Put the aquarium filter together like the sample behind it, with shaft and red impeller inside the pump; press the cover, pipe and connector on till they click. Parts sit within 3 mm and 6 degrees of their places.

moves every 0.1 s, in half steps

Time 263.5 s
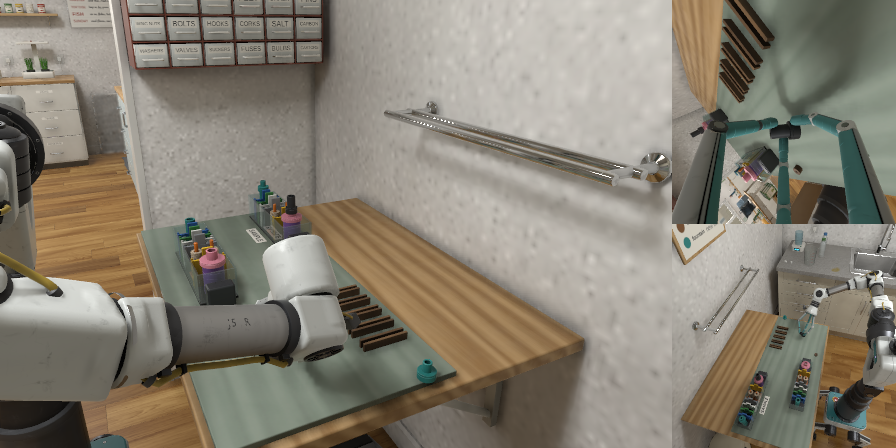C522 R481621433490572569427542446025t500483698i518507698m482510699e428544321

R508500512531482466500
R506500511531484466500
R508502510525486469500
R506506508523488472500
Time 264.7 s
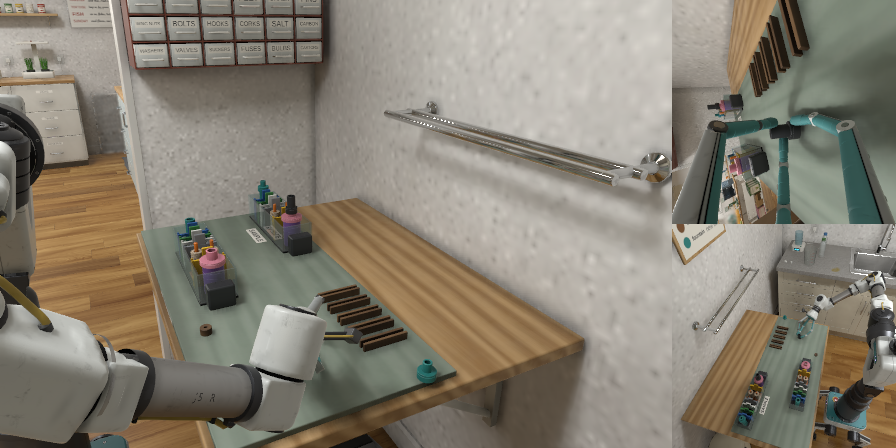C522 R484626437498555584451573452025t500483698i518507698m482509699e426546321

hold
R499496501500498500500t500501500i495500499m507497498
R501492501t500496501i500503500m501500499
R504488501t500490501i506507501m495504500
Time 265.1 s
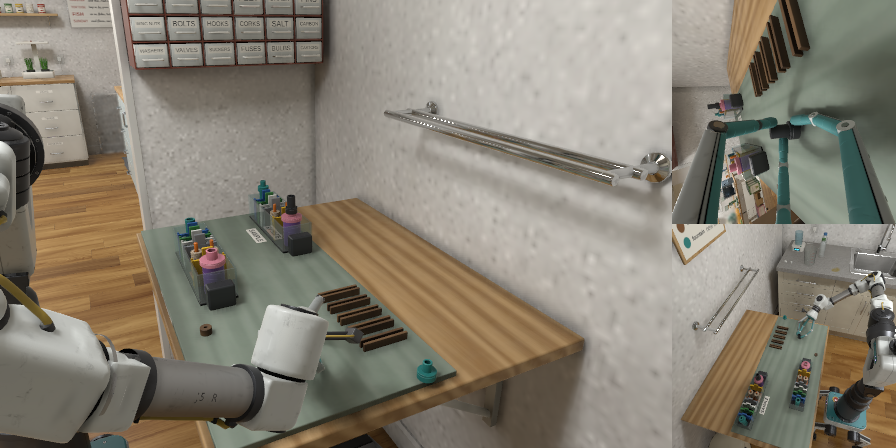C522 R485625437497554584451573451028t500481698i519508698m481510699e427546321

R506484500t500489501i507507501m493505500
R504486498t500492501i507506501m493505500
Ri503502501
Rm499501500
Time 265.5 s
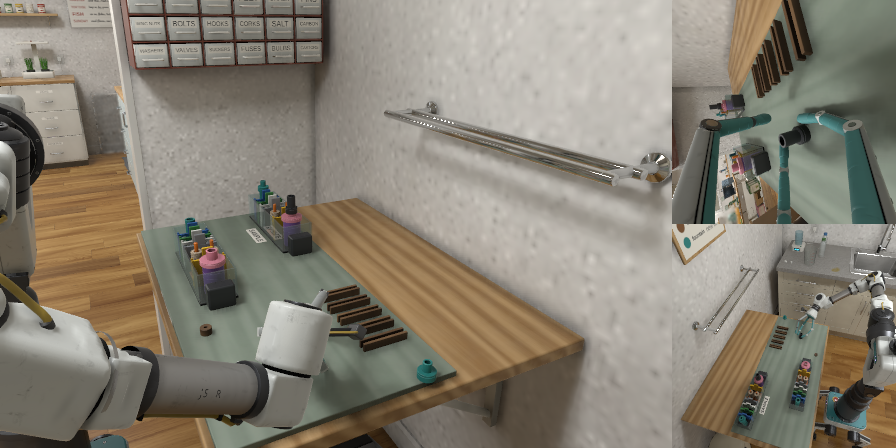C522 R486624436497555584451573451047t500471699i526515700m474515699e427545321

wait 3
R497496497
R498492493
R498484482
R497476470499502501500t500503500i497498500m502499500
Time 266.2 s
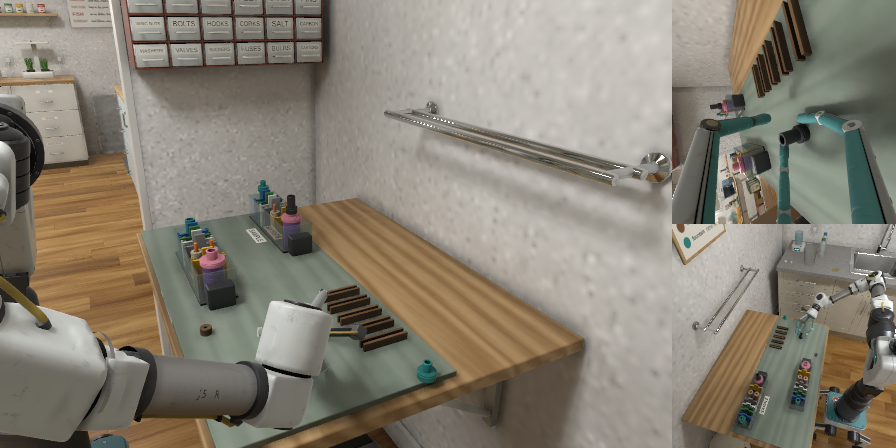C522 R486623435497554584451573451046t500471699i525515700m474515699e426545320

R497472468493504505500t500505500i495497500m504498500
R494474473489506509500t500505500
R495480487481512515500t500503500m504498500
R494484500476516521500t500504499i495497498m504497499
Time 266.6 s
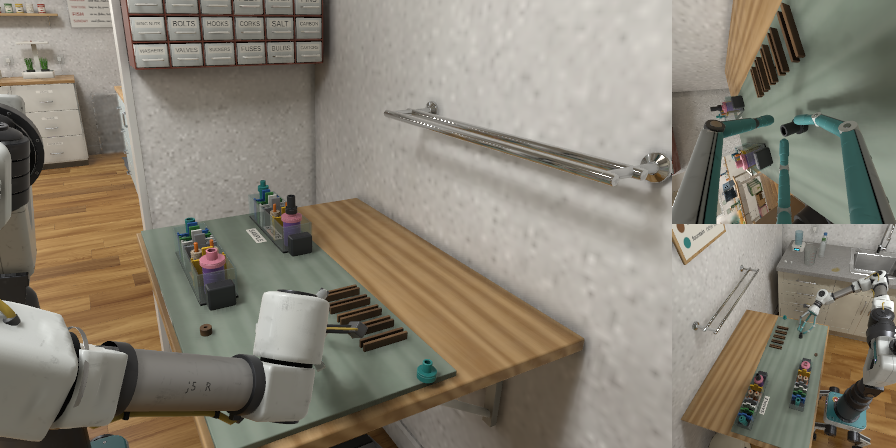C522 R485620430498559581447568449036t500476699i521512700m478513699e422544319

R495488506470520524500t500501500i499500500m501499500
R493488510469524526500
R493490510466526526500i502501501
R494488513466528526500
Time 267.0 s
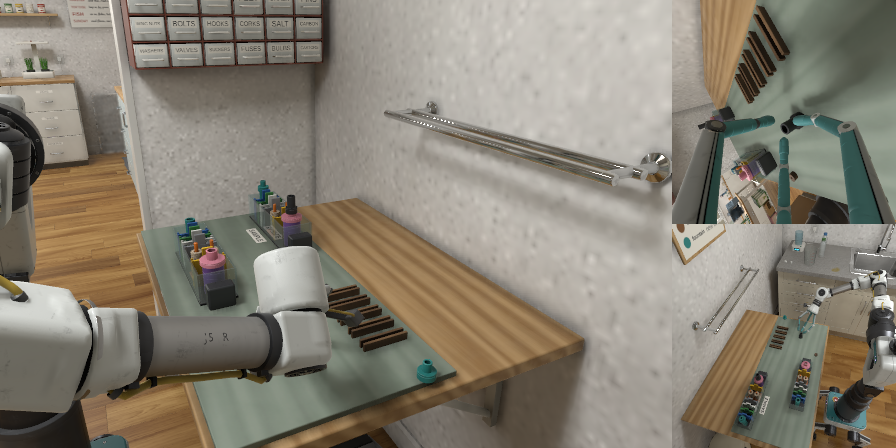C522 R485619431498571570432551447033t500477699i519512700m480512699e424543320

R494490513464530524500
R494490513466530523500
R495490512466532520500
R495490512464534519500
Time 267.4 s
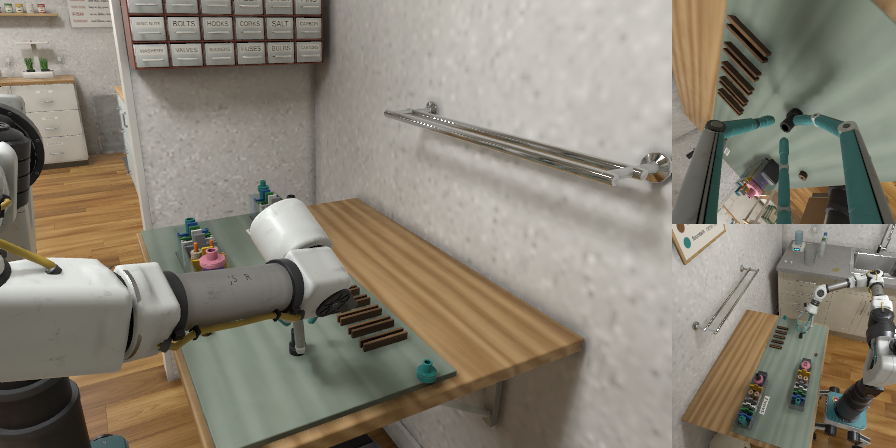C522 R484619431498583556418531451033t500477699i520512700m480512699e430543323

R494490513465534517500
R495490514465536517500
R494490513465536514500
R495490514464536513500
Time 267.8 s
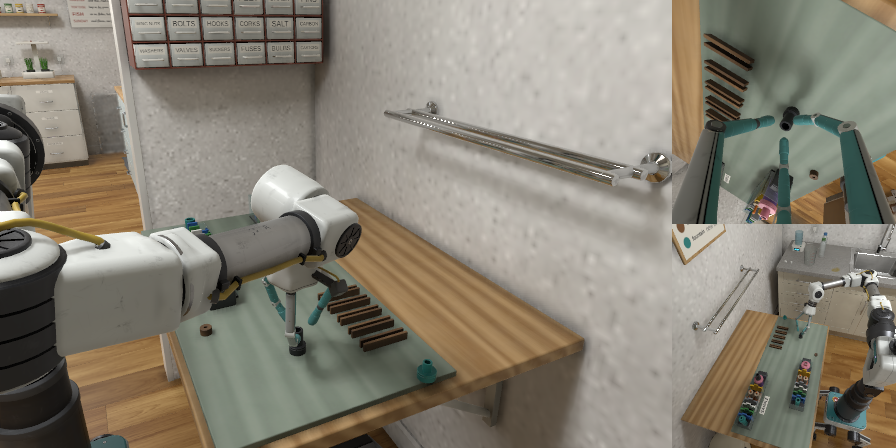C522 R483618432499592539408514464033t500477699i520512700m480512699e439544328

R492492515465536512500
R492492515467538510500
R492492515466538507500e559494551
R494492513468536506500e558490555
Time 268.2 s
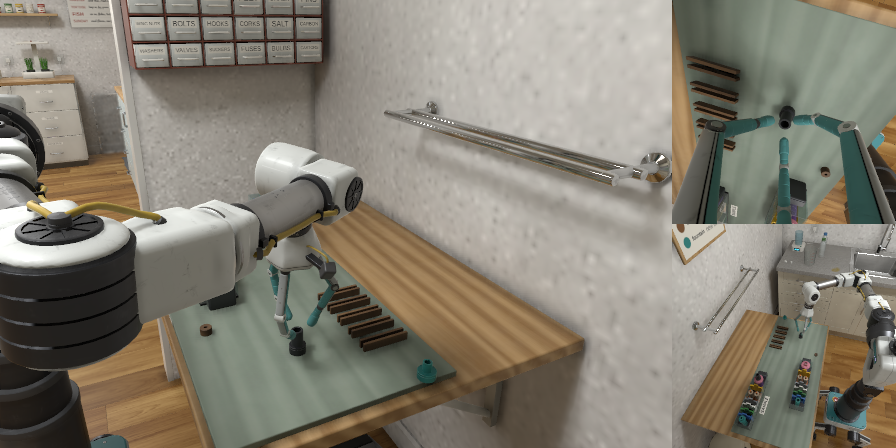C522 R483618433499598521402503482033t500477699i520512700m480512699e449544336

R494492513468534503500
R495494512472530501500
R495494509477526501500
R495496506483520501500
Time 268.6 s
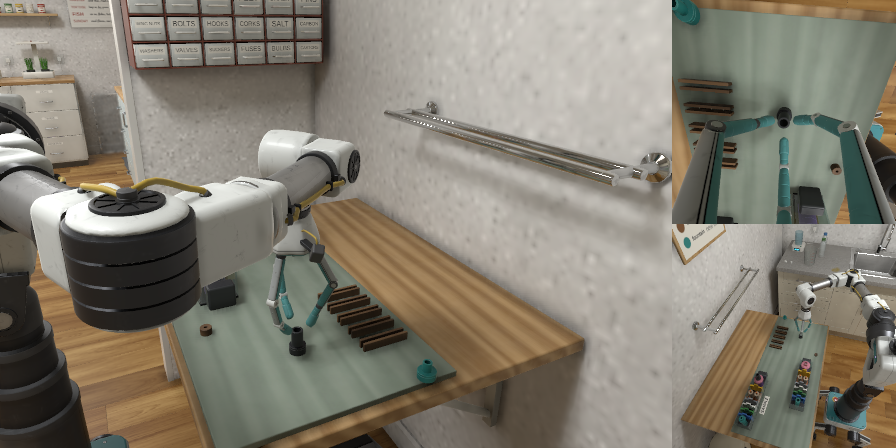C522 R482617434500600505400500500033t500477699i520512700m480512699e458543345

R496496504489512501500
hold
hold
R496498502499502499500
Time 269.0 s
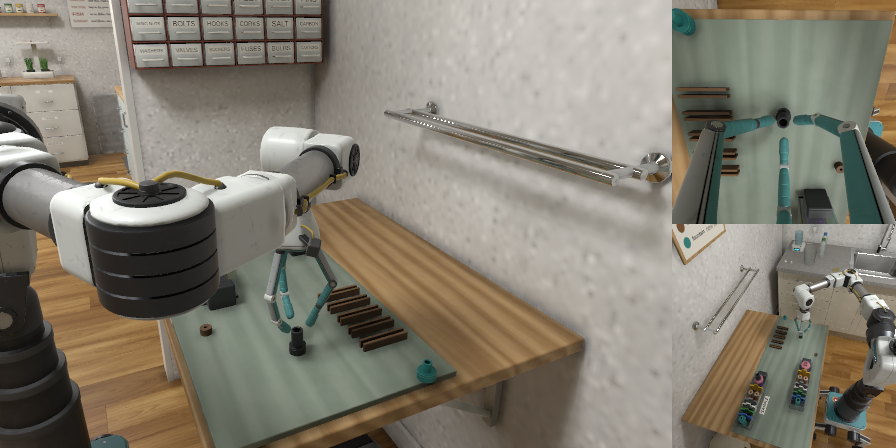C522 R482617434500600500400500505033t500477699i520512700m480512699e460542348

hold
hold
R497498500500500500500
hold
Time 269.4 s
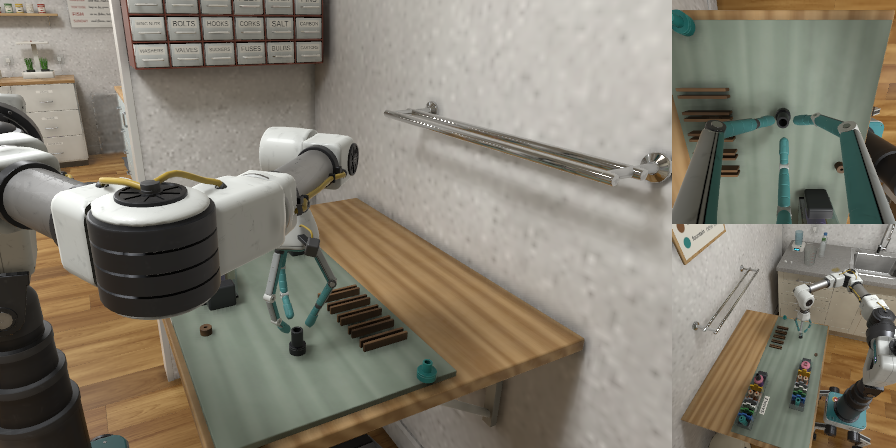C522 R482617434500600500400500506033t500477699i520512700m480512699e460542348

R499500501
R499502501
R500512500
R501526499
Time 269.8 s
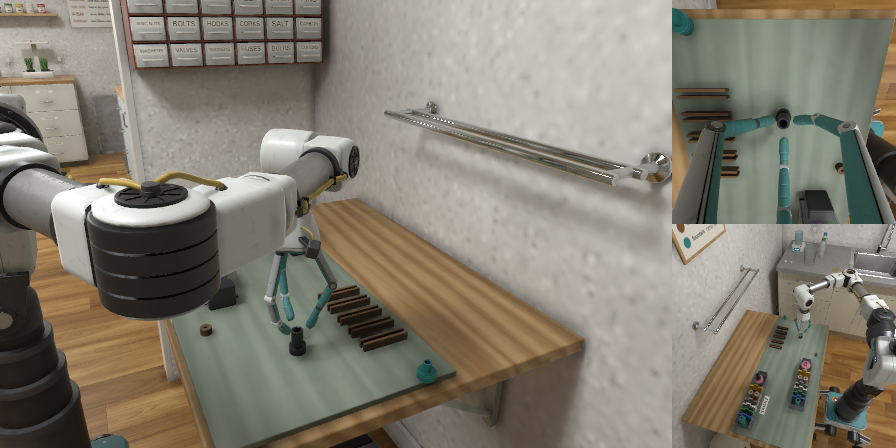C522 R482618434500600500400500506033t500477699i520512700m480512699e460543348

R501536499
R500540500
R499534499t500505500i496497500m503498500
R497524500
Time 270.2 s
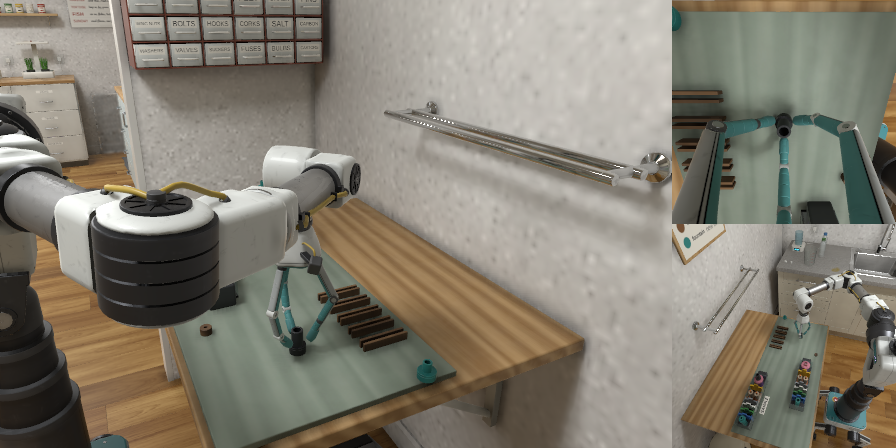C522 R483625434500600500400500506029t500480699i518510700m481511699e460545348

R497512500t500505500i495497500m503498500
Rt500505500i495498500m503498500
Rt500505500i495498500m503498500
Rt500505500i495498500m503498500
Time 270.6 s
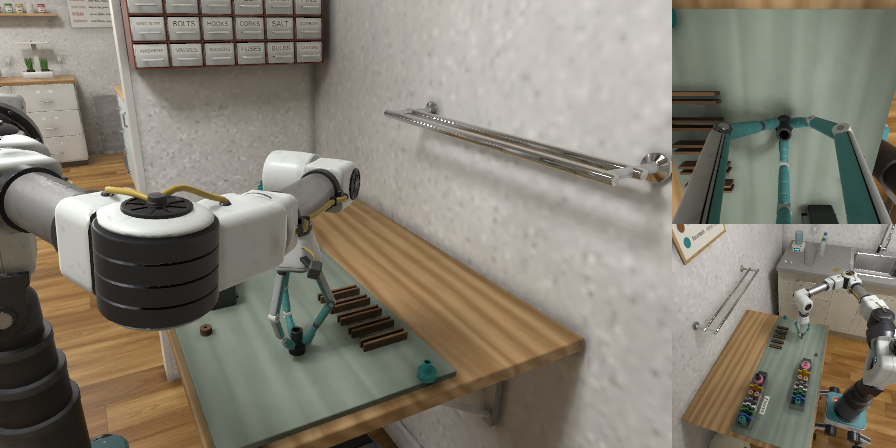C522 R483626434500600500400500506019t500486700i513508700m484509699e460545348

Rt500501500i499499500m503498501
Rt500503499i496497498m503498499
Rt500509497i488492495m511494496
Rt500516494i480488491m518490492
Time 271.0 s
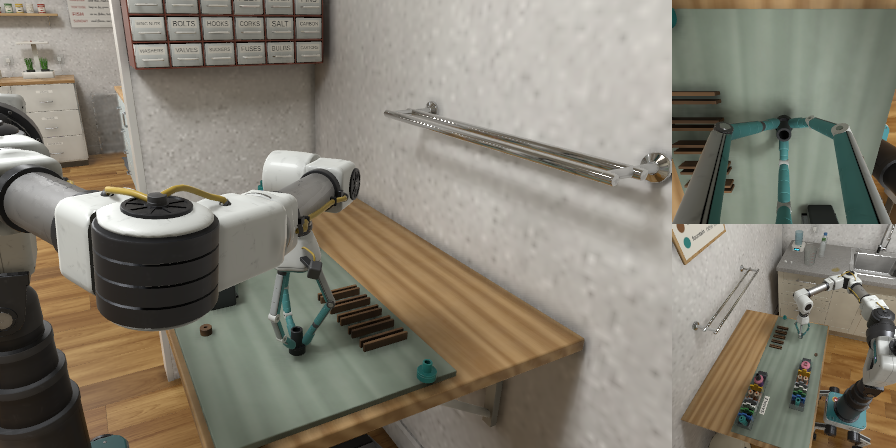C522 R483626434500600500400500506016t500487699i511507699m486508699e460545348

Rt500517494i479487491m520489492
R499494501t500516494m519489492
R497488503
R495472506i481487491
